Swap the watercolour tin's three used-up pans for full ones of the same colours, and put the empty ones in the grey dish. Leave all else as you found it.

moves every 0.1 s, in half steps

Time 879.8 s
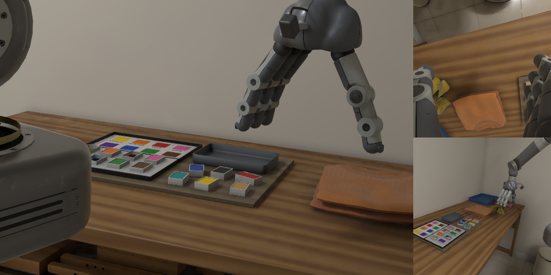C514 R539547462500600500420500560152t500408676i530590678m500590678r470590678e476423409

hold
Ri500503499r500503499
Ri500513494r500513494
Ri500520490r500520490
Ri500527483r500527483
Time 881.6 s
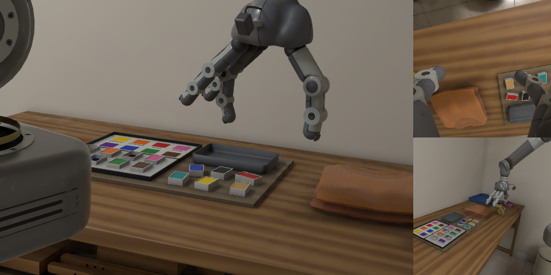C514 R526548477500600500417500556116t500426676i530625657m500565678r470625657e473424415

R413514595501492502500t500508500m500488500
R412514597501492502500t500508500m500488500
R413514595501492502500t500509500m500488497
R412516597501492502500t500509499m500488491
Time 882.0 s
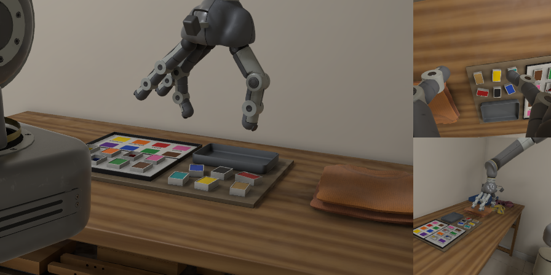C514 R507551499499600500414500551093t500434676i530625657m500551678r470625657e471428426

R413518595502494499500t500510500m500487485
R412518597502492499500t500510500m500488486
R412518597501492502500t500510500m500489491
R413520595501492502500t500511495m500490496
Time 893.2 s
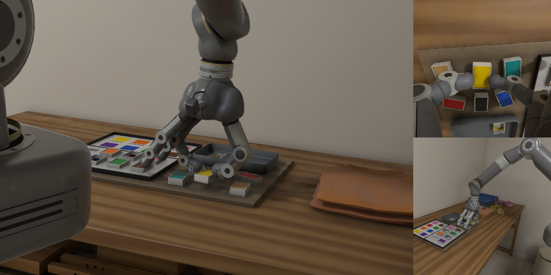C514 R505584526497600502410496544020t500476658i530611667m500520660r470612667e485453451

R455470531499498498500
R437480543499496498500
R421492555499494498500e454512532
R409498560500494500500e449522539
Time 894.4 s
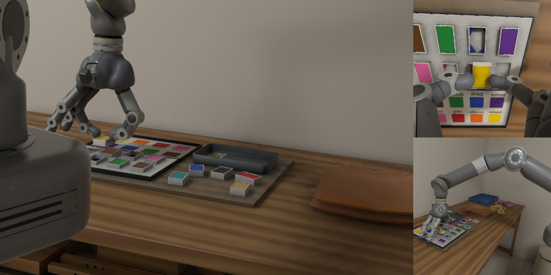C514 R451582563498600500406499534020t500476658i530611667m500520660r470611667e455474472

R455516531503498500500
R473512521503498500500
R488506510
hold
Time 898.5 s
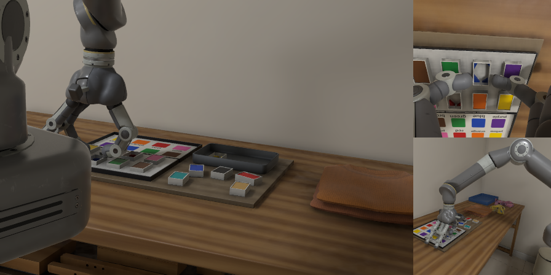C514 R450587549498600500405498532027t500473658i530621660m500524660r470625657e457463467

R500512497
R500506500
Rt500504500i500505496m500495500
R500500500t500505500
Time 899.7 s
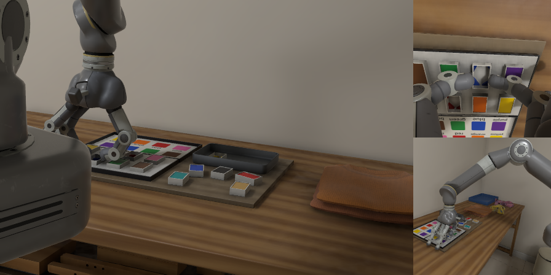C514 R450588549498600501405498532020t500476658i530614665m500519660r470614665e457463467

R500482500i500492505r500492505
R503472500i500492505r500492505
R514470504i500493504r500493504
R530474511503500500500
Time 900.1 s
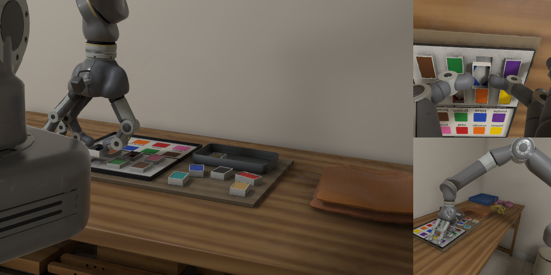C514 R452582550499600501405498532020t500476658i530605671m500519660r470605671e457461465

R554480520506500500500
R575486526508500501500
R595494534510502502500
R609498541511502501500
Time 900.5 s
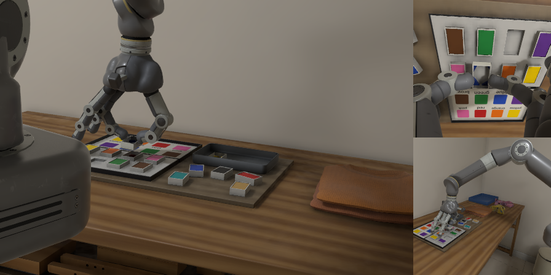C514 R470580556498600508406495533020t500476658i530604671m500519660r470604671e465462465

R616502540511500501500t500503498i500498501r500499501
R613500540514500501500
R613500540514500501500
R610500540513500500500
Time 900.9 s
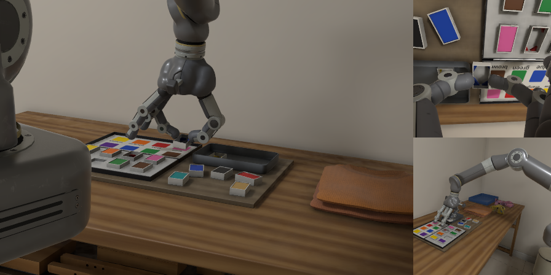C514 R496580565497599516406492532020t500476658i530603672m500519660r470603672e478470465

R599504536511502501500
R580504529510502499500
R557504520507500499500
R532504512504500499500
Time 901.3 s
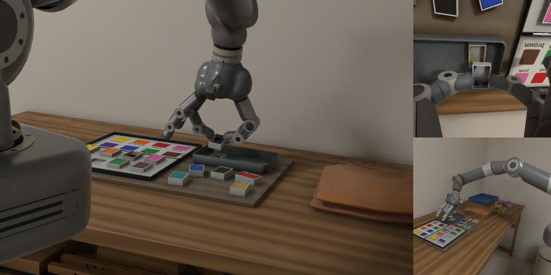C514 R512581571497598522406490532020t500476658i530602672m500519660r470603672e486480466

R515504505504500499500
hold
hold
hold
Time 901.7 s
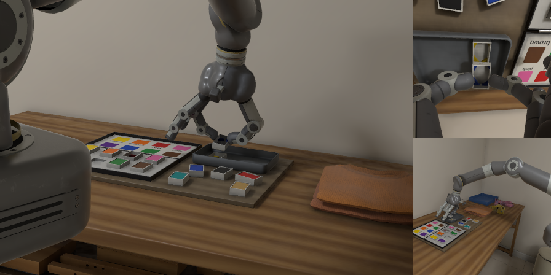C514 R513581571497597523406490532020t500476658i530602672m500519660r470603672e487481466

R502504511i500501500
R507508520t500502499i500502499m500496499r500502499
R509512526i500504498m500497499r500504497
R508512525i500506497r500506496
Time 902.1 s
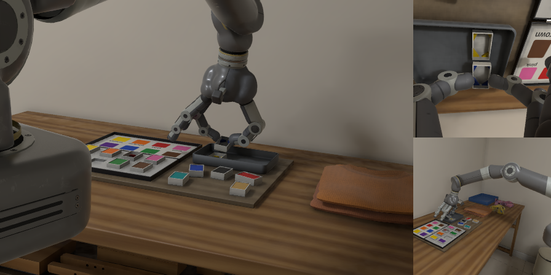C514 R514583576497597523406490532020t500476658i530605671m500519661r470605671e487488468

R506516513i500507496r500506496
R503520503i500506496m500498499r500506496
R501518502t500501499i500505496r500505497
R500516500i500503498r500503498
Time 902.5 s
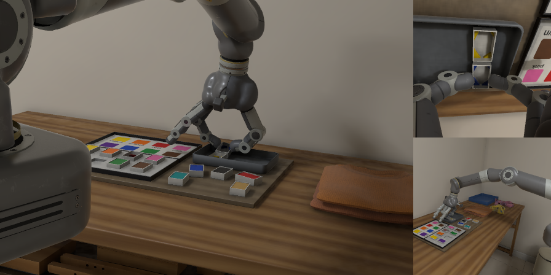C514 R515587577497597523406490532020t500476658i530613666m500520661r470613666e486494470

R500510500t500501500i500499501m500499500r500499501
R500504500t500499500i500497502m500501500r500497502
R500500500t500498500m500502500r500497502
R500496500t500496500i500498501m500504500
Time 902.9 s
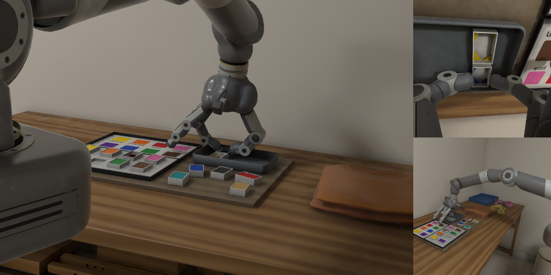C514 R515588577497597523406490532022t500475658i530611668m500520661r470611668e486494470

R500486500t500498500i500506496m500504500r500506496
R499476498500502500500i500510493r500510493
R499470496498510501500i500511492r500511492
R497472490498522501500i500508494r500508494
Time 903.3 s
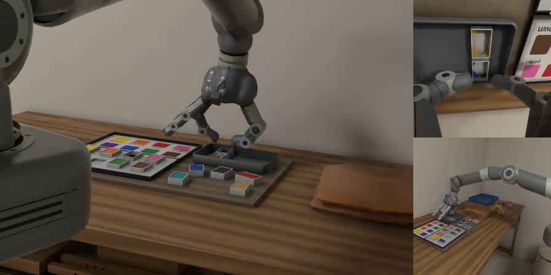C514 R514583576498597523407489535027t500473658i530619662m500524661r470619662e486491470

R493476485497538500500i500505496m500500499r500505496
R487484479496552501500i500502498
R486492475495566504500r500502498
R487498469494576505500
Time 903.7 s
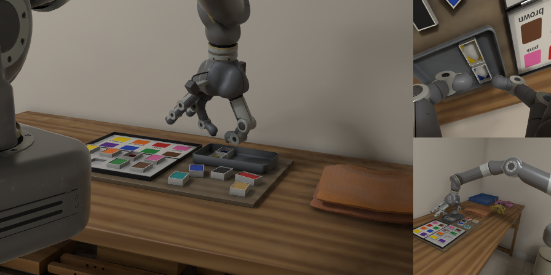C514 R512580571506598520433489573027t500473658i530624658m500524660r470624658e481481469

R487500466494580505500i500501499
R485500468497582505500
R485500468497582505500
R485498468497580505500
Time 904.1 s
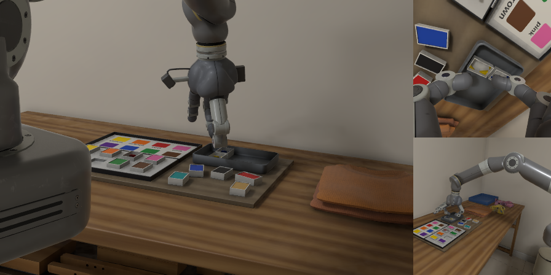C514 R510580565511599513482489598027t500473658i530624657m500524660r470625657e473475469

R484500469500580506500
R487500469500580506500e460486503
R488500468501580507500
R487500469502582506500
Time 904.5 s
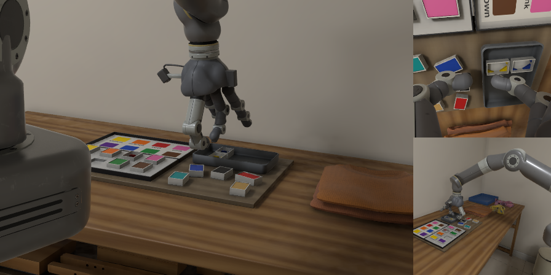C514 R506580557512599506550489586027t500473658i530625657m500524660r470625657e465471470

R487500466503580503500
R485500468503580503500
R487500469504580505500
R488500471505578503500
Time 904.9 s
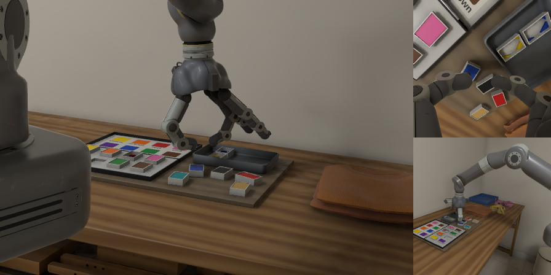C514 R503580550511599502591489540027t500473658i530625657m500524660r470625657e458467469

R489502472504568502500
R490504477503556500500
R494506484501540502500
R497506490501524502500
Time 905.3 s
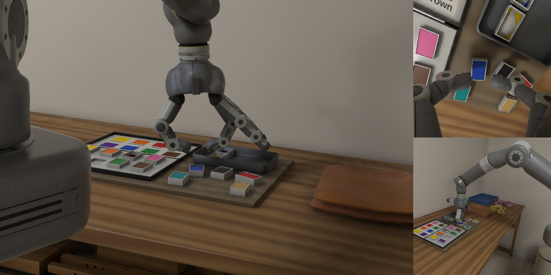C514 R501581545510599500599490502027t500473658i530625657m500524660r470625657e453465469

R498504494500510500500
R499500498500502500500
hold
hold
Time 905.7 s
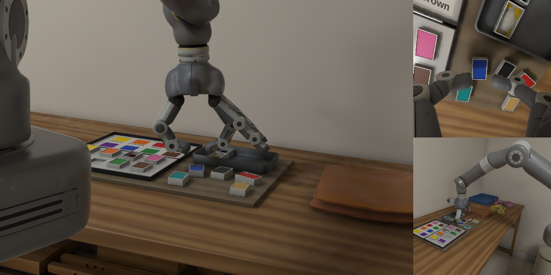C514 R501581545510599500599490499027t500473658i530625657m500524660r470625657e452465468

R500514497
R499530496
R499532496
R500524497
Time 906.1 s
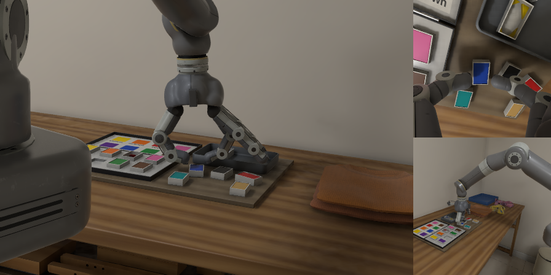C514 R501587544510599500599490500027t500473658i530625657m500524660r470625657e453467470

R502516499
R500512500
R500508500
Rt500504500m500496500
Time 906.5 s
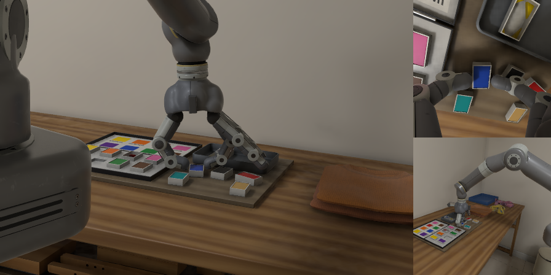C514 R501589544510599500599490500027t500473658i530625657m500524660r470625657e453469470

R500500500t500505500m500495500
R500500503
Rt500504500m500495500
Rt500499500i500499501m500498499r500499501
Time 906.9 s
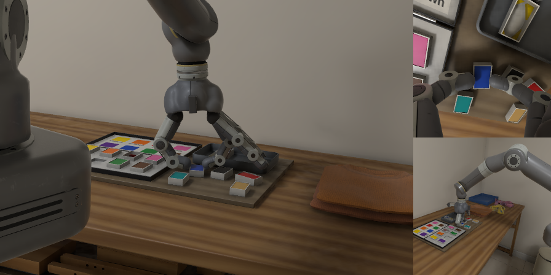C514 R501589545510599500599490500020t500477658i530625657m500521661r470625657e453469470

Rt500500499i500494505m500497498r500495504
Rt500501499i500493506m500495498r500493506
Ri500493506r500492506
R500498500i500493505r500492506
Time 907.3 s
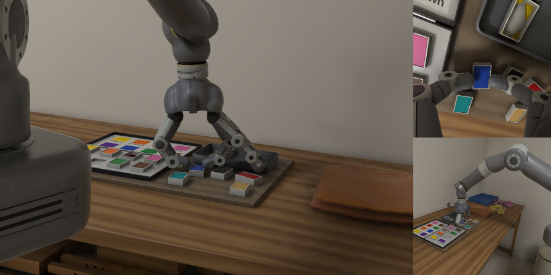C514 R501589545510599500599490500020t500476658i530618663m500520661r470617663e453469470

R500494500i500496503m500496498r500494505
R500486500i500496502r500495503
R497478500i500496503
R487468500500502500500
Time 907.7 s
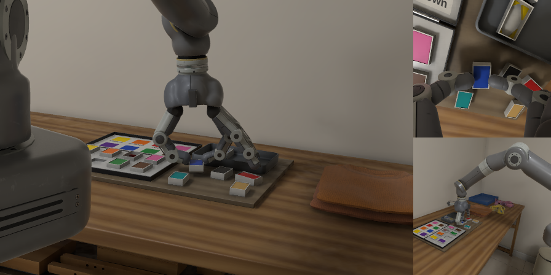C514 R500585545510599500599490500020t500476658i530612667m500520660r470610668e453467470

R470464502500506500500
R446472504500510503500
R424480507500514503500
R404490508498518504500
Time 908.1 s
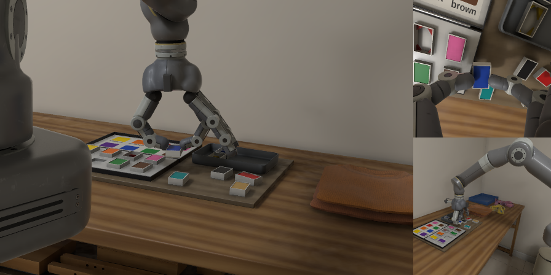C514 R490580546509600500599491492020t500476658i530611668m500520660r470611667e446463468

R389498508498520504500
R384506509501520504500
R389510508501520504500
R403514507500518506500
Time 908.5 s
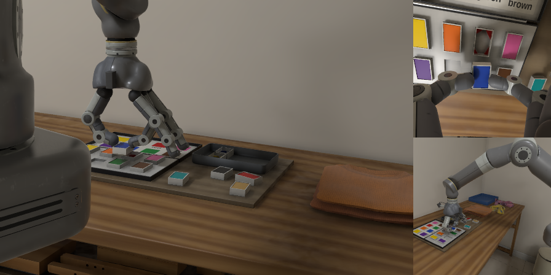C514 R462581548505600499597495475020t500476658i530611668m500520660r470611667e433464467

R421516507501516504500
R446516504500510503500
R467510502500506503500
R486506502
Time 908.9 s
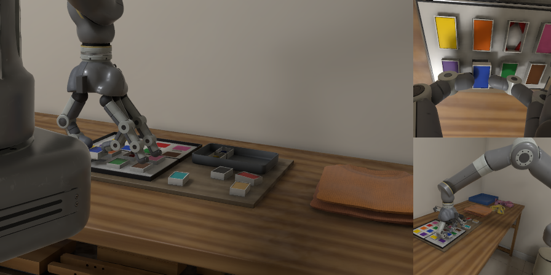C514 R451584549503600498595496468020t500476658i530611668m500520660r470611667e427466467

hold
R500500500
R500498500
hold
hold
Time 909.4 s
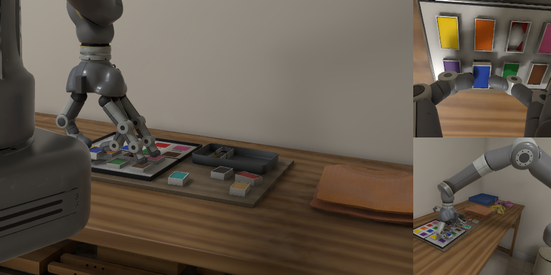C514 R451584549503600498595497468020t500476658i530611668m500520660r470611667e427466467

R502506499502500499500m500497498
R500512497502502499500i500501499r500501500
R500514497i500502498m500498499r500502499
R502512499i500503498r500503498
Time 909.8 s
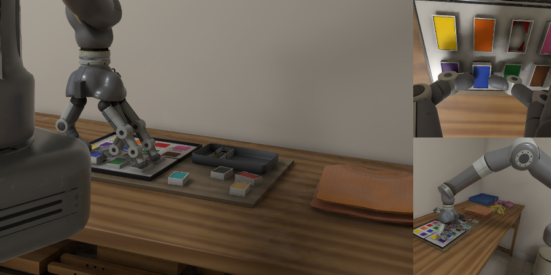C514 R451586549504600499594496467020t500476658i530612667m500520660r470612667e427467467

R500510500t500501499i500503498r500503498
R500506500i500503498r500503498
hold
R500500500i500502498r500502499
Rr500502499
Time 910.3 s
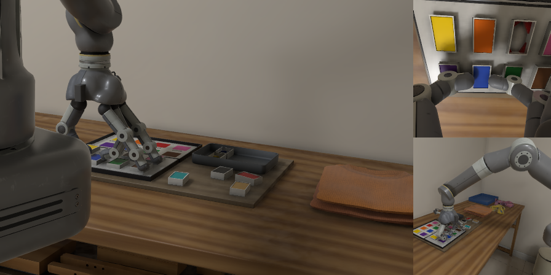C514 R451588549503600499594496467020t500476658i530615664m500520660r470617664e427468468

Ri500502499r500501499
Rt500501500i500501499
R502500499i500499501m500499500
R502502499t500499500i500498501m500501500
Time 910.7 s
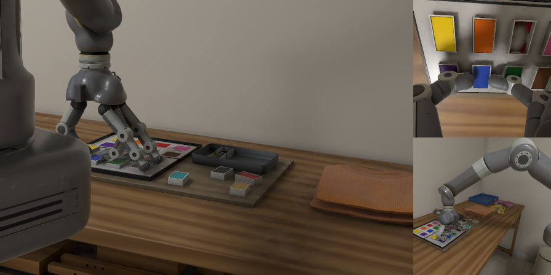C514 R451588549504600499594496467020t500476658i530616664m500520660r470617663e427468468

R500500500t500498500m500503500
R500496500t500496500m500504500
R500486500t500497500i500501499
R502476499t500499500i500504497m500502500r500503498
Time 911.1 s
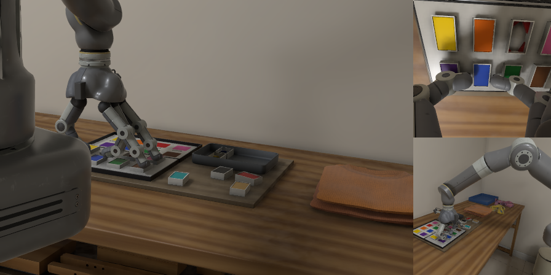C514 R451586549503600499594496467027t500473658i530616664m500523660r470617663e427467467

R510470505i500506495r500505496
R520470514i500507495r500506495
R538476526i500505496
R551484532500498503500i500503498r500503497
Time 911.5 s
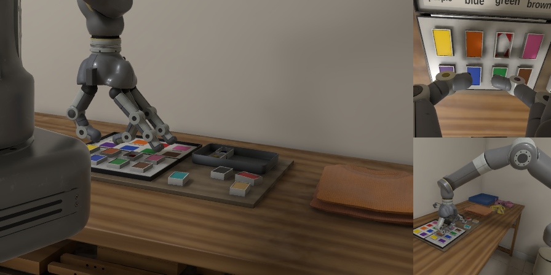C514 R457580553503600499594496467027t500473658i530623658m500524660r470623658e430466468

R555494537
R553500534i500503497
R538504526501500502500
R523502515r500501500
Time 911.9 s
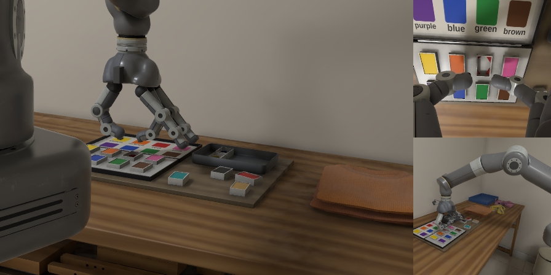C514 R467580559502600499595498468027t500473658i530622659m500524660r470624657e439473472

R511500507
hold
hold
R500516497
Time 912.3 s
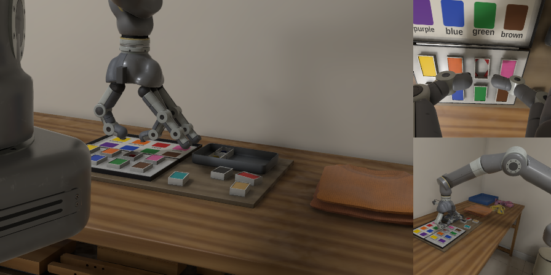C514 R468580560502600500595498468027t500473658i530622659m500524660r470625657e440474473

R500530497
R500532497
R502524499
R500516497
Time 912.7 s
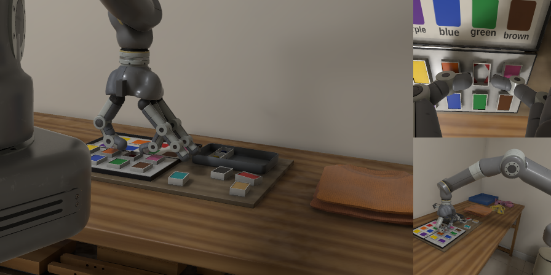C514 R468587559502600499595498468027t500473658i530622659m500524660r470625657e440477474

R500510500
R498506501
R500504500t500504500i500503497m500495500
R500502500t500505500
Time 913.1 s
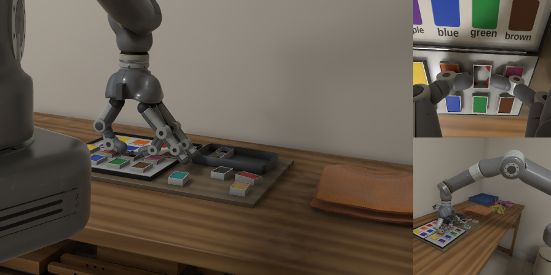C514 R468588559502600500595498468023t500475658i530622660m500522660r470625657e440477474

Rt500505500m500495500
R501500502t500504500i500503497m500496500
Rt500500499i500503498m500497498r500499501
Rt500501498i500499501m500494497r500496504
Ri500495504m500495497r500492506
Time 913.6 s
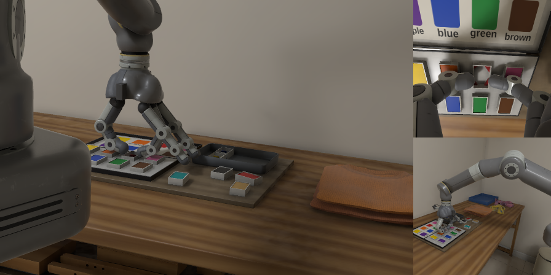C514 R468588560502600500595498468020t500476658i530622659m500520661r470624657e440478474

Rt500503499i500493506m500494498r500492507
Rt500503499i500493505r500492506
R500496500i500495504m500495498r500492506
R500492500i500496503r500496503
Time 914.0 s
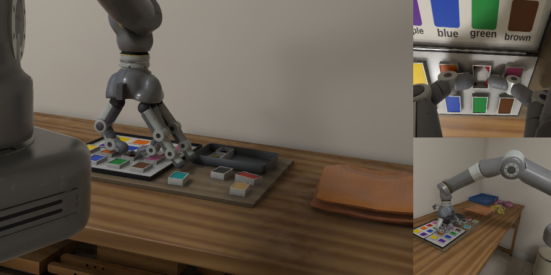C514 R468588560502600499595498468020t500476658i530614666m500519660r470611668e440478474

R500482500i500495503
R502472499i500498501r500504497
R513470500i500498501
R530472504i500496502
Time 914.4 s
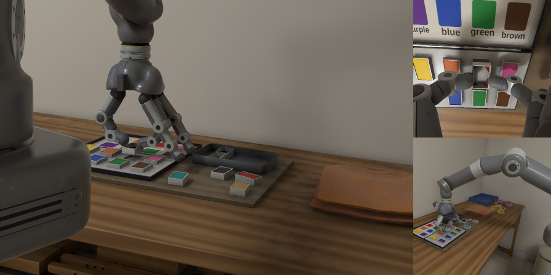C514 R468584560502600500595498468020t500476658i530610668m500519660r470609669e440475473

R553480507
R572488507503502500500i500495503
R592494509i500496502
R601496511
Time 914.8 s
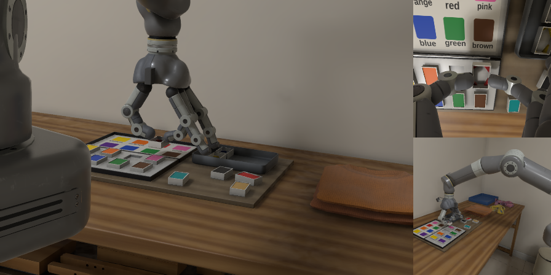C514 R484580561502600501594498467020t500476658i530605671m500519660r470608670e449477474

R607500511502500499500
R608502510504502499500
R607500511504502499500
R607500511
